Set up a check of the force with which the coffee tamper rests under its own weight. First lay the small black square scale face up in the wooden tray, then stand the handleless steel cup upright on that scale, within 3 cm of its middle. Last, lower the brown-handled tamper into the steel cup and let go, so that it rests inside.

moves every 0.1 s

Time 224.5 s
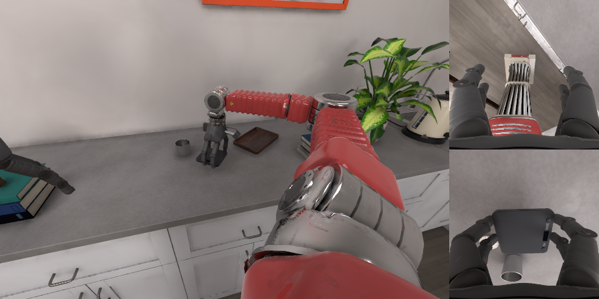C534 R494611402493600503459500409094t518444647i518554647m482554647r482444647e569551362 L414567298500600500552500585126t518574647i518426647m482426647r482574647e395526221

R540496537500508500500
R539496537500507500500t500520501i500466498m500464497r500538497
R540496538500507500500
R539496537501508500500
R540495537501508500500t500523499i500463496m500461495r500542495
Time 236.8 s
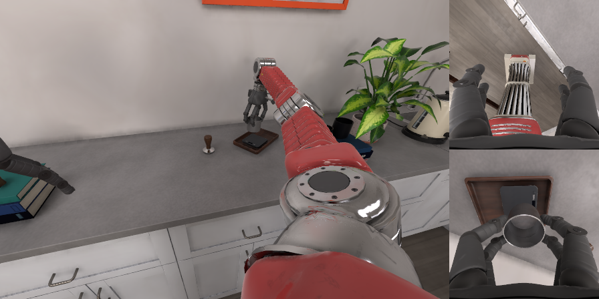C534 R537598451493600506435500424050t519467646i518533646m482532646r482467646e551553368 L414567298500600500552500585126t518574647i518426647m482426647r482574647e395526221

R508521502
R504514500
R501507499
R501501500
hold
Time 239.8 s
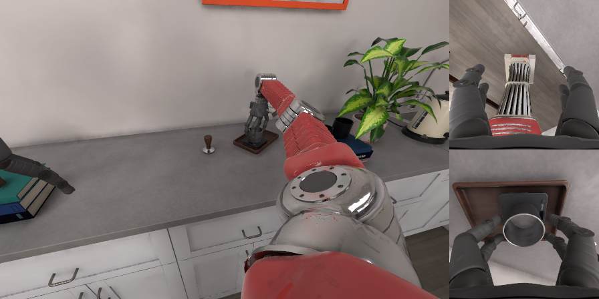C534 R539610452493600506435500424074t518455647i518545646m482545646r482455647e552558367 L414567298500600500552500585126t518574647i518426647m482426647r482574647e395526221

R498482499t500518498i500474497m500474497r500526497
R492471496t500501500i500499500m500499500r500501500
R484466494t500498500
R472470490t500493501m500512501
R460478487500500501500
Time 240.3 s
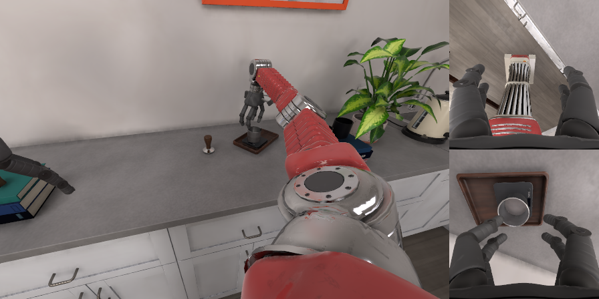C534 R530596449493600506435500424066t518459647i518541646m482541647r482459647e553555367 L414567298500600500552500585126t518574647i518426647m482426647r482574647e395526221

R454487485501500501500
R453493485
R452496484501500502500
R452496484
R452497484500500502500e481511502
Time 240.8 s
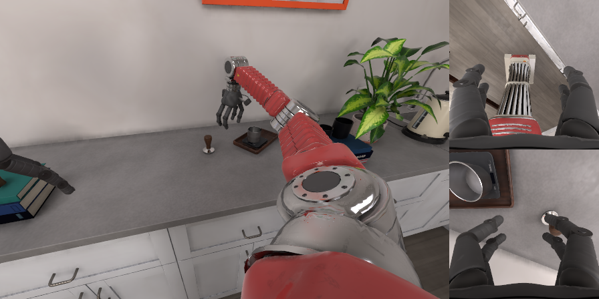C534 R507593442492599508435501424068t518458647i518542646m482542646r482458647e549558368 L414567298500600500552500585126t518574647i518426647m482426647r482574647e395526221

R453497484
R456500485501500501500
R461503487501500501500
R471508490
R479512493500500501500
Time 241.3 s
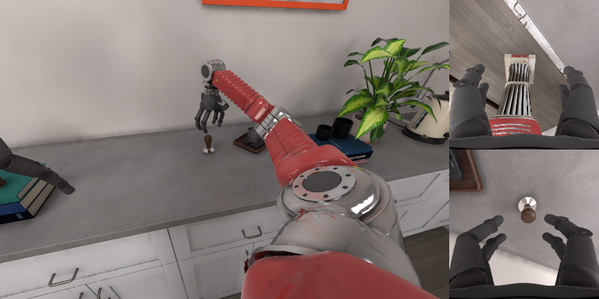C534 R484596434490599509434500424068t518458647i518542646m482542646r482458647e539563369 L414567298500600500552500585126t518574647i518426647m482426647r482574647e395526221

R488513496
R495511498
R500506499
hold
hold
hold
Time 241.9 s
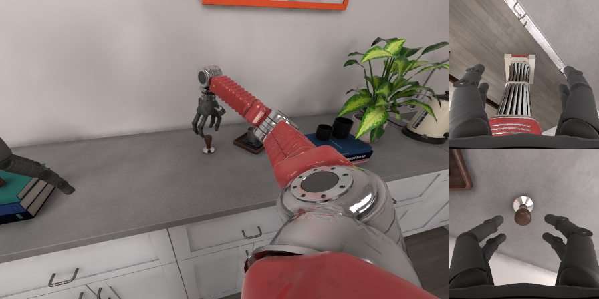C534 R481600433490599509434500425068t518458647i518542646m482542646r482458647e538565368 L414567298500600500552500585126t518574647i518426647m482426647r482574647e395526221

R502504499t500504500i500496500m500496500r500504500
R503509499t500507500i500493500m500493500r500507500
R503513499t500510500i500490500m500490500r500510500
R502513499t500504499i500493499m500493499r500507499
R501510499t500516496i500477495m500477495r500524495
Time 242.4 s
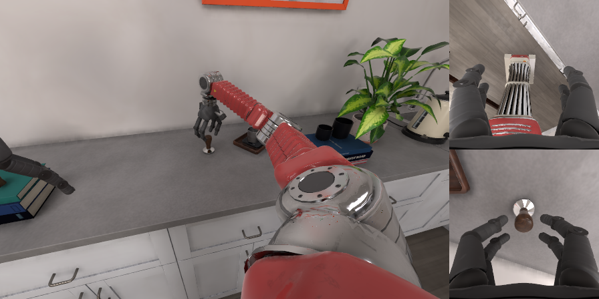C534 R482605433490599509434500425051t518467647i518534646m482534646r482466646e540567368 L414567298500600500552500585126t518574647i518426647m482426647r482574647e395526221

R501507499t500502500i500499500m500499500r500501500
R501503499t500503500i500496500m500496500r500504500
R500500500t500495502i500508502m500508502r500492502
Ri500504501m500504501r500496501
hold
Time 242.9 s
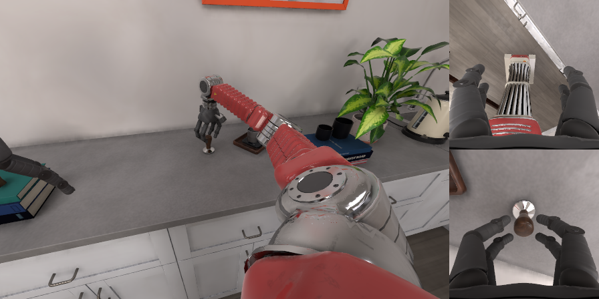C534 R482608433490599509434500425043t518470646i518529646m482529646r482471646e540568368 L414567298500600500552500585126t518574647i518426647m482426647r482574647e395526221

hold
hold
R501499499t500504500i500497500m500497500r500503500
Rt500507500i500493500m500493500r500507500
R500500500t500510500i500490500m500490500r500510500
R500500500t500511500i500489500m500489500r500512500
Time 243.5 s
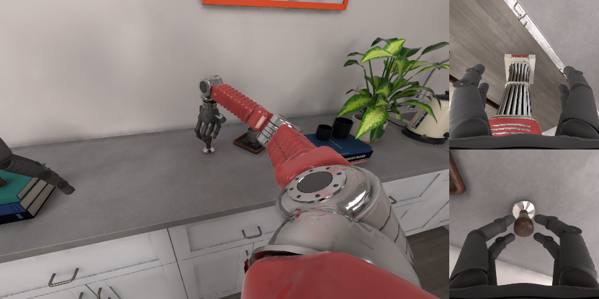C534 R482608433490599509434500425030t518478647i518523646m482523646r482477647e540568368 L414567298500600500552500585126t518574647i518426647m482426647r482574647e395526221

Rt500511500i500489500m500489500r500512500
R501500499t500505498i500494498m500494498r500507498
Rt500513494i500481492m500481492r500519492
R500500499t500522488i500470483m500470483r500530483
R500500500t500520490i500472485
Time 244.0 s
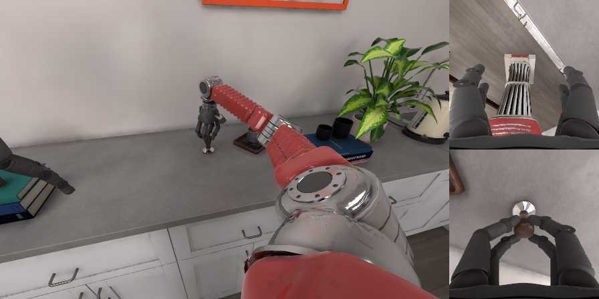C534 R482609433490599509434500425010t519488644i518514644m482514645r482486645e540568367 L414567298500600500552500585126t518574647i518426647m482426647r482574647e395526221

R501500500r500529484
Rt499518491i500471484m500470483r500531482
Rt499520489i500467480m500467479r500535478
Rt499523487i500463476m500463476r500538474
Rt499525486i500462474m500462474r500540472
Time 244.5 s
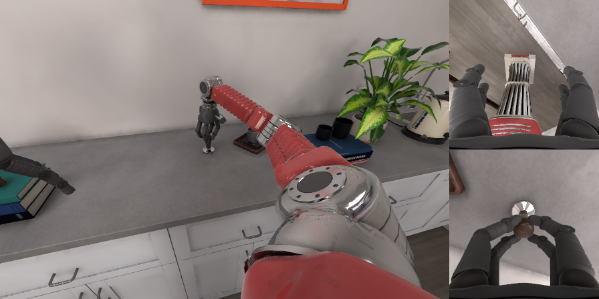C534 R482609433490599509434500425009t520489643i518514644m482513644r482486645e540568368 L414567298500600500552500585126t518574647i518426647m482426647r482574647e395526221

R501499499t498524486
R502492499
R504482500
R510469502t498520489i500464477m500466477r500536476
R518462504t498523487i501461473m501462473r501540472
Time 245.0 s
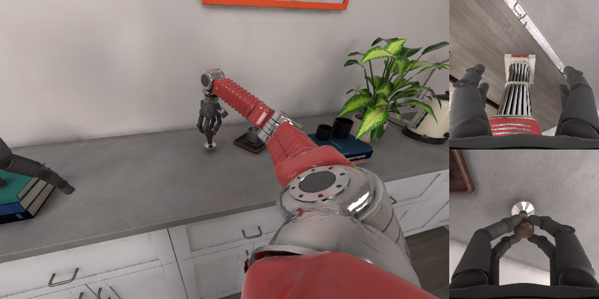C534 R484601434490599509435500424009t520489643i518514644m482513644r482486645e541566368 L414567298500600500552500585126t518574647i518426647m482426647r482574647e395526221

R529463508
R539469512i501461473
R544477513i501461473m501462473r501540471
R546481513
R548482514
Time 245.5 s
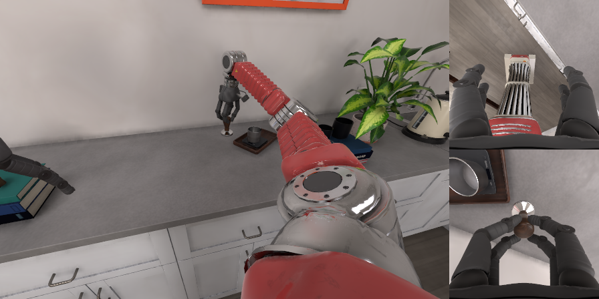C534 R506588441489599509434500425009t520489643i518514644m482513644r482486645e548558368 L414567298500600500552500585126t518574647i518426647m482426647r482574647e395526221

R547483514
R549484514
R547485513
R545487513
R540491512t497522487i501461472m501462473r501540471
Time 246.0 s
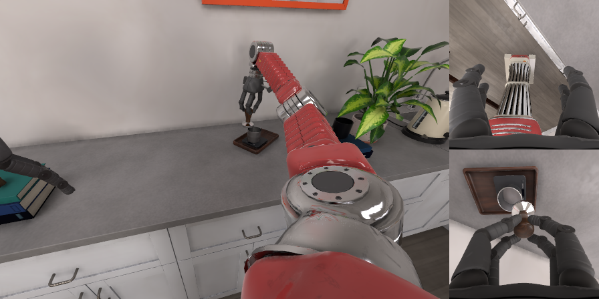C534 R528582448489599509434499424009t520489643i518514644m482513644r482487645e552551368 L414567298500600500552500585126t518574647i518426647m482426647r482574647e395526221

R532500509i501461472m501462473r501540471
R524507507i501461472m501462473r501540471
R514510504i501461473m501462473r501540471
R506509501t498522488i501461473m501462473r501540471
R502504499i502461472m502462473r502540471
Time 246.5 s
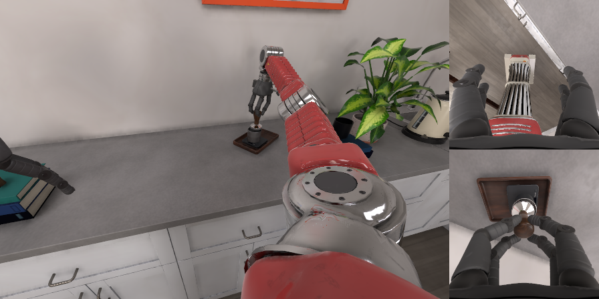C534 R539586451489599509435500424009t520489643i518514644m482513644r482487645e553549367 L414567298500600500552500585126t518574647i518426647m482426647r482574647e395526221

R501500499i502461472m502462473r502540471
Rt497522488i502461472m502462473r502540471
Ri502461472m502462473r502540471
Ri502461472m502462473r502540471
Ri502461472m502462473r502540471
R500497499i502461472m502462473r502540471
R497498500i502461472m502462473r502540471
R495499500i502461472m502462473r502540471
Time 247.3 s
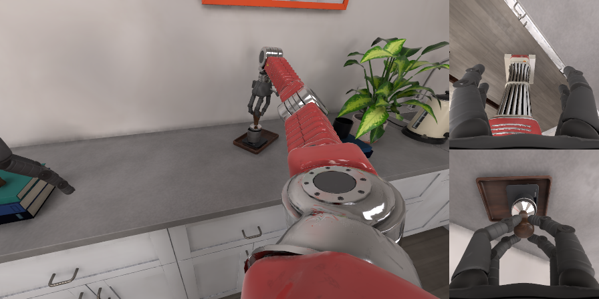C534 R538587451490599509434500425009t520489643i518514644m482513644r482487645e553550367 L414567298500600500552500585126t518574647i518426647m482426647r482574647e395526221

R496503499t497521488i502461472m502462472r502540470
R499507498i502460472m502462473r502540471
R502511499i502460472m502462473r502540471
R502513499i502461472m502462473r502539472
R501516499t497521489i502461472m502462472r502539471
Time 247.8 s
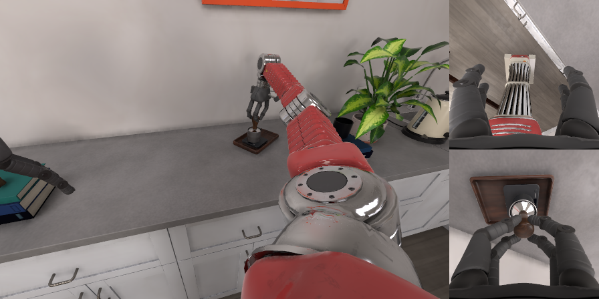C534 R538593451490599509434500424009t520489643i518514644m482513644r482487645e555552367 L414567298500600500552500585126t518574647i518426647m482426647r482574647e395526221

R501517499i502461472m502462473r502540471
R501516499i502460472m502462473r502540471
R501514499i502460472m502462472r502540471
R500511499i503460472m503462472r503540471
R500507499i503460472m503462472r503540471
